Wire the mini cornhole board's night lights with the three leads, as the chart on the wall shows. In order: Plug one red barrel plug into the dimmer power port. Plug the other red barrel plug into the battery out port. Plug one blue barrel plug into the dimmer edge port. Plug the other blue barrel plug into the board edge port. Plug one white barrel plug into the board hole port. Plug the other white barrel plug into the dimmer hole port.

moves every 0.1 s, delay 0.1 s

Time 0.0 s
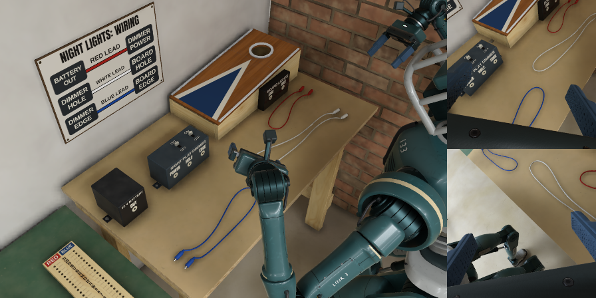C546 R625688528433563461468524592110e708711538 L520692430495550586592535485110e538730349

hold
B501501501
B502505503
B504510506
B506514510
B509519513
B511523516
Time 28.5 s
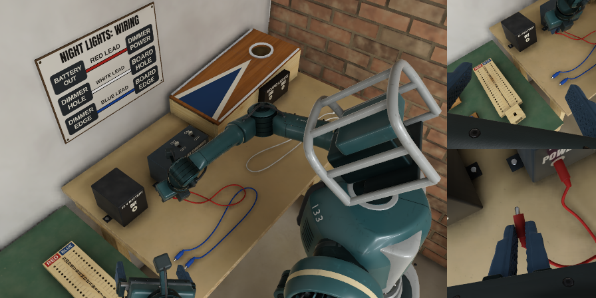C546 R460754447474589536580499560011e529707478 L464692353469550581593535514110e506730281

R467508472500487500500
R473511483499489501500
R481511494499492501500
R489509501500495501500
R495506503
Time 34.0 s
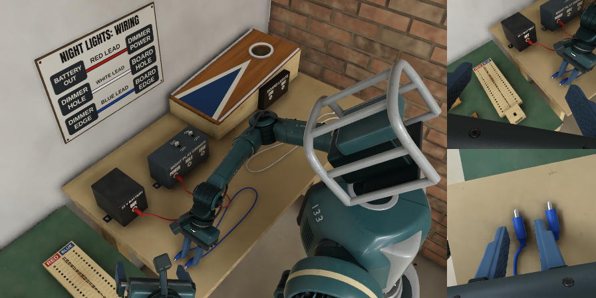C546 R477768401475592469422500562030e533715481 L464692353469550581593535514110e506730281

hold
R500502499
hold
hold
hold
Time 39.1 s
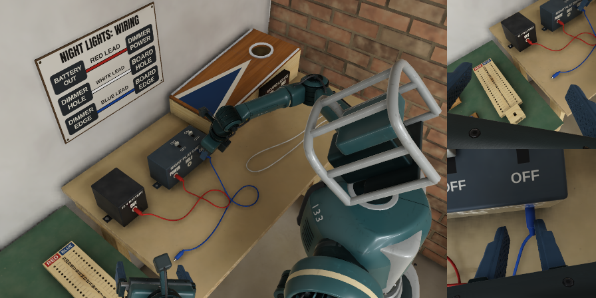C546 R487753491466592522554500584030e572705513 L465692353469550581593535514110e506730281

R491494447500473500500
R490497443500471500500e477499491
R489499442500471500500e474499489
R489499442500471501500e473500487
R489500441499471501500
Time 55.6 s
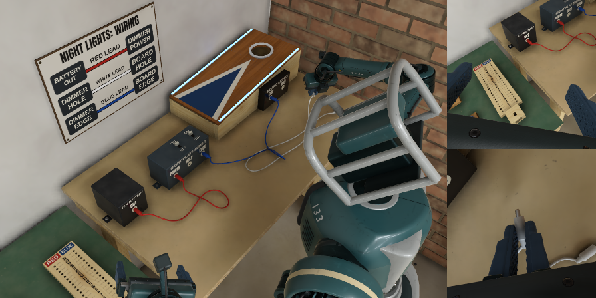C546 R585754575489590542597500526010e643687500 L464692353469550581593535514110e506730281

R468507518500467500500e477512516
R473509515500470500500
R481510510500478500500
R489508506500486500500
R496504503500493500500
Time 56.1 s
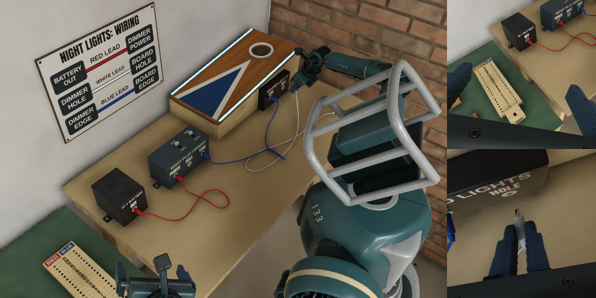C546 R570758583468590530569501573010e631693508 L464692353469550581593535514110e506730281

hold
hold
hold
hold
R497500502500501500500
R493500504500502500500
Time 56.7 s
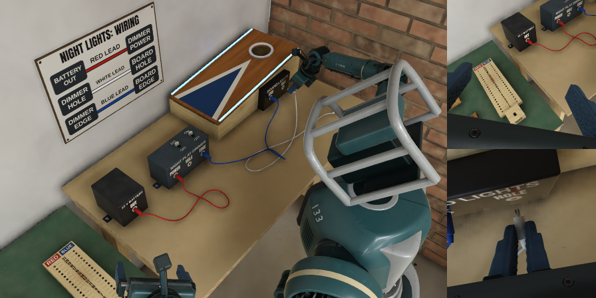C546 R568759584466590528565501576010e629694509 L465692353469550581593535514110e506730281

R492500505
R494500506501501499500
R493500506
R492500507
R491500509
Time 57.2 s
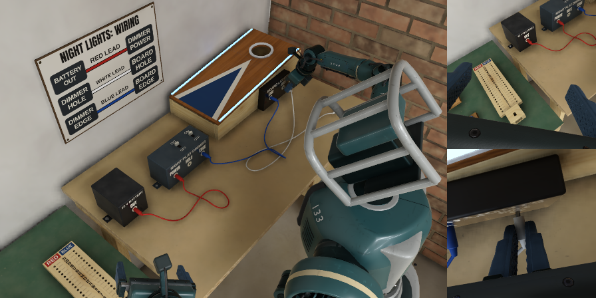C546 R565759586468590528566500575010e626695511 L465692353469550581593535514110e506730281

R490500509
R495500505
R501499500
R501499499
R501499499
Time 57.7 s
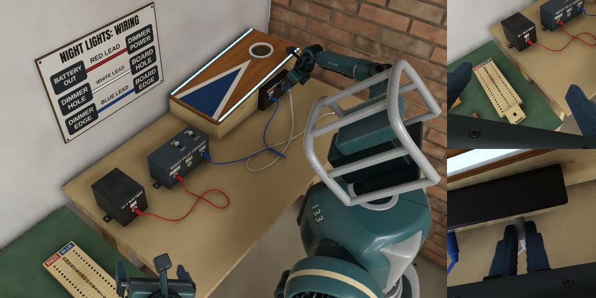C546 R564759587468590529566500575010e624695511 L464692353469550581593535514110e506730281

hold
hold
R500499499500500500519
R500497500
R500494499500501500500
R502492499500504500500
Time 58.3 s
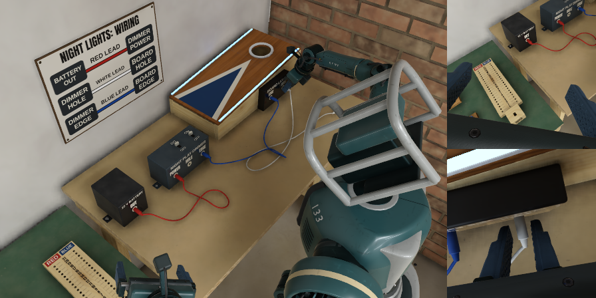C546 R564758587468590529566500575029e625695511 L464692353469550581593535514110e506730281

R507488496500510500500
R512484493500517500500
R520485489500525500500
R526490485500531500500
R531495482499534500500e523496487
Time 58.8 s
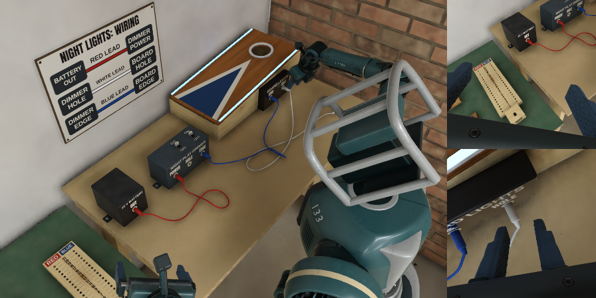C546 R573751582480590539588499547029e634692506 L464692353469550581593535514110e506730281

R533498480499535500500
R534499479499535500500
R535500478499535500500
R535499478499536500500
R534500478499536500500
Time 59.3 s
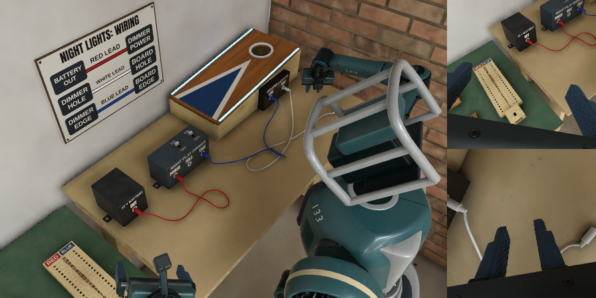C546 R589751572504591542600500491029e642690501 L464692353469550581593535514110e506730281

R533501479500536500500
R532502480500535500500e507499494
R527506484499532501500e505502496
R521510489499528501500
R514511495499521500500
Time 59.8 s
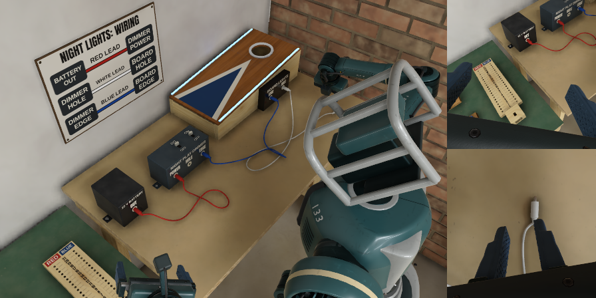C546 R605752562526592531575500434029e646688497 L465692353469550581593535514110e506730281

R507509498500514500500
R503505500500507500500
hold
hold
hold
R501505500500500500500
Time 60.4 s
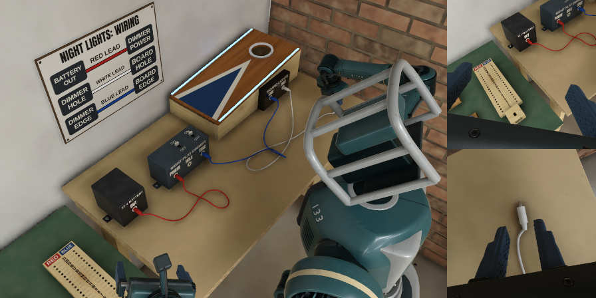C546 R608755561531592525563500422029e645688498 L464692353469550581593535514110e506730281

R503511501500501500500
R505519503
R506524503500501500500
R506524503500501500500
R505521503
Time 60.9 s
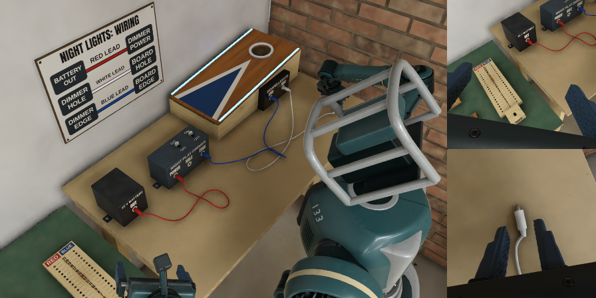C546 R610763562532592525562500421029e643688499 L464692353469550581593535514110e506730281

R503514502
R502508501500500500470
R501503501
hold
R500501500
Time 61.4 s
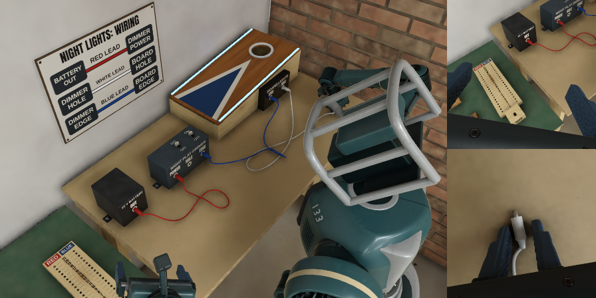C546 R611769563532592524561500421016e642689501 L464692353469550581593535514110e506730281

hold
hold
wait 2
R499495499500499500500
R497488498500498500500
R491477495500495500500e509500493
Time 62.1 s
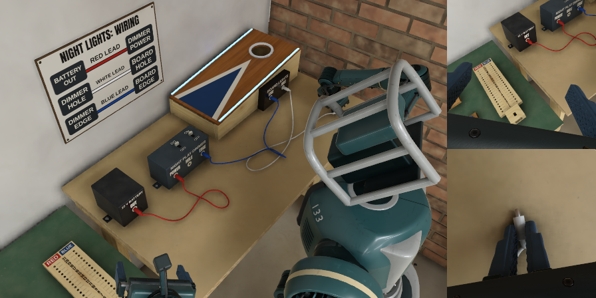C546 R611768563532592525562500421011e642688500 L464692353469550581593535514110e506730281

R484471490500492500500
R475470485500488500500
R468474480500484500500
R461482475500483500500
R457491472499483500500
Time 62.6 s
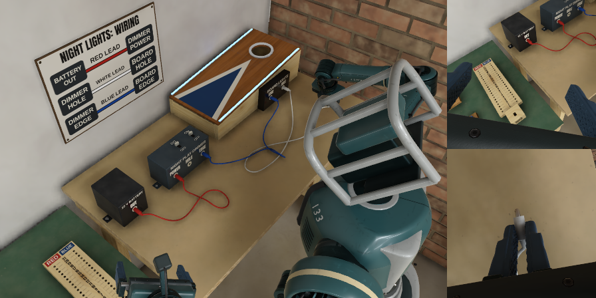C546 R599754555526591531577500436011e645688498 L464692353469550581593535514110e506730281

R454497470499482500500
R452500469500482500500
R453501469500483500500e482509514
R452501468499483500500
R452501468499482501500
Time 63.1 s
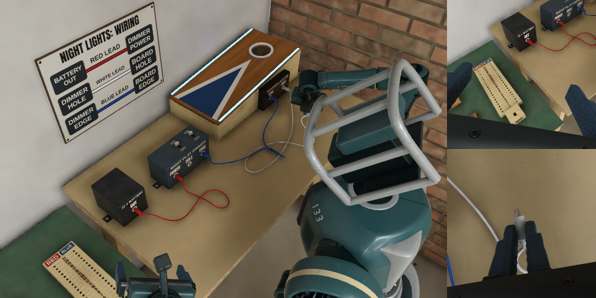C546 R574753539515591538593499464011e637691505 L464692353469550581593535514110e506730281

R453502468500482501500
R453501468500482500500
R452501468499482500500
R452501468499482500500
R452501467500482500500
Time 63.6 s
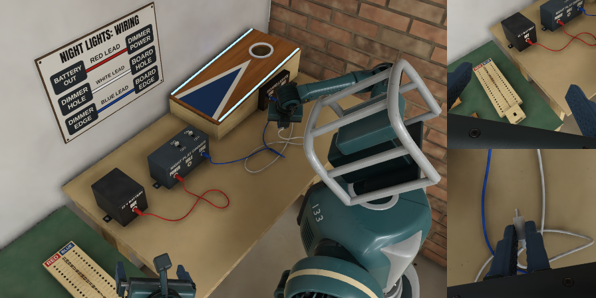C546 R549753522502592540600499496011e619696513 L464692353469550581593535514110e506730281

R453501467500483501500
R453501467500483501500
R453501467500482500500e454509505
R452501467500482500500e452506502
R452500467500482501500
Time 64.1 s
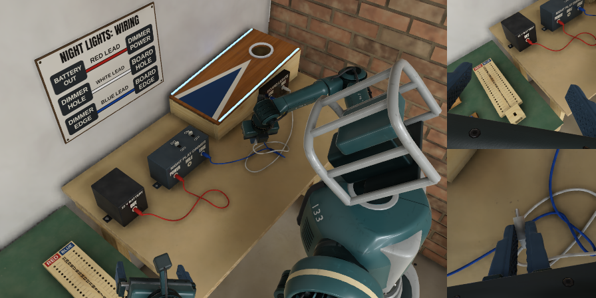C546 R523754505489592539596499529011e594702516 L464692353469550581593535514110e506730281

R453501467500482500500
R453501467500482500500
R453501467499483501500
R454502468499483501500
R456505472500482500500
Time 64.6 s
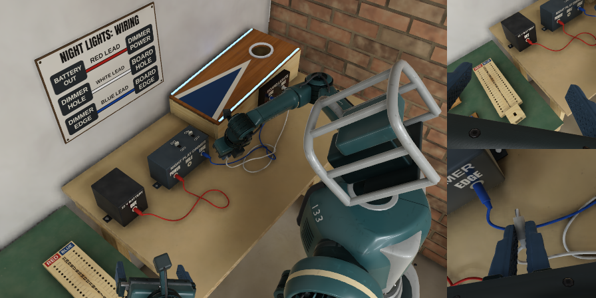C546 R500754489478592533583499555011e574705513 L464692353469550581593535514110e506730281

R462508480500484500500
R469511489500486501500
R480511497500490501500
R489509501500494501500
R495505502
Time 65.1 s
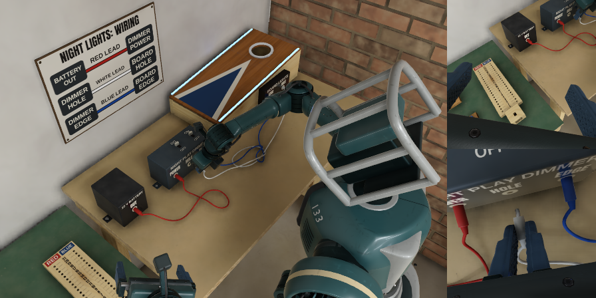C546 R482759480470592526565500576011e560708507 L464692353469550581593535514110e506730281

R499502501500499500500
hold
hold
R496499504500502500500
R493498507500503500500
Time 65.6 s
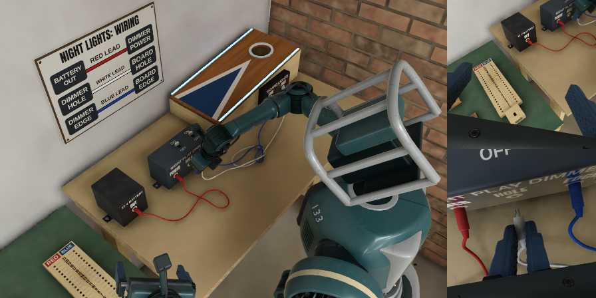C546 R481760480469592526564500577011e560708507 L464692353469550581593535514110e506730281

R492498507500503500500
R493499506
R493500506
R492500508
R491500509
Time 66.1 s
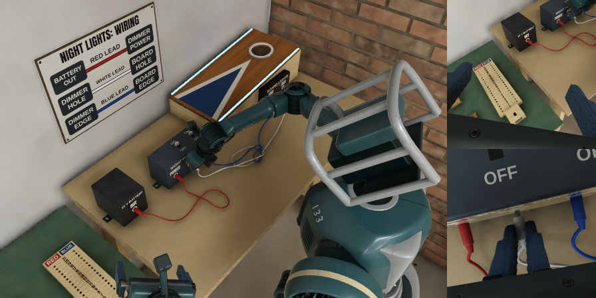C546 R478760483471592526566500575011e558708506 L465692353469550581593535514110e506730281

R491500510
R496500505
R501500501
Re503497502
R501499500
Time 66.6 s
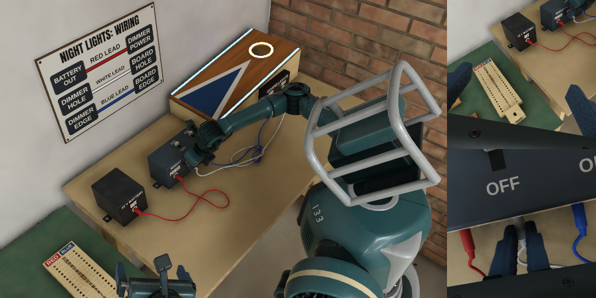C546 R477760484470592526566500575011e558708506 L464692353469550581593535514110e506730281

hold
hold
R501499500500500500519
R500498500
R501495499
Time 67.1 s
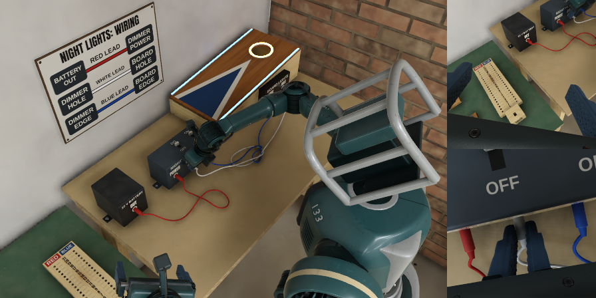C546 R477760484470592526566500575016e558707506 L464692353469550581593535514110e506730281

R502492497500500500540
R507484494500500500540
R512476490500500500540
R518470484500500500540
R523467480500500500540
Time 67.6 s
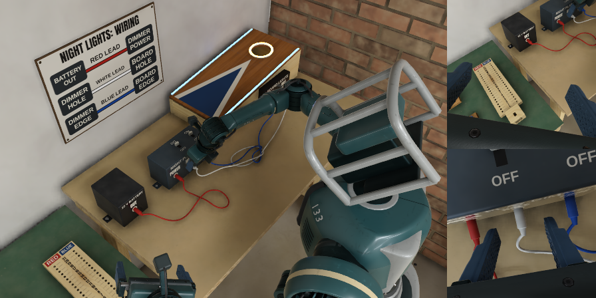C546 R480751481470592526566500575061e560703508 L464692353469550581593535514110e506730281

R524468479500500500540
R523473481500500499535
R517481486
R511488491
R505495496
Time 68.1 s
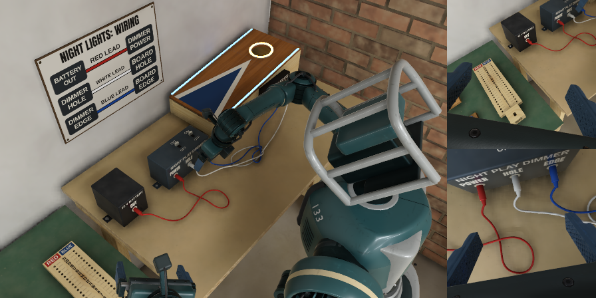C546 R491738472470592526566500575101e560699508 L465692353469550581593535514110e506730281

hold
hold
hold
hold
hold
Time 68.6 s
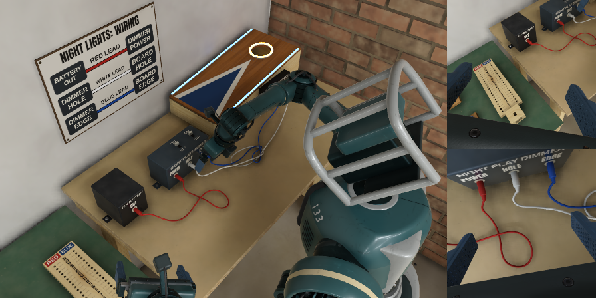C546 R492736471470592526566500575109e560699508 L464692353469550581593535514110e506730281

hold
hold
hold
hold
hold
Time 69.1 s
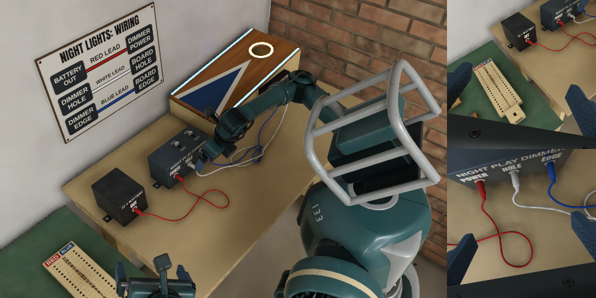C546 R492736471471592526566500575109e560699508 L464692353469550581593535514110e506730281

done
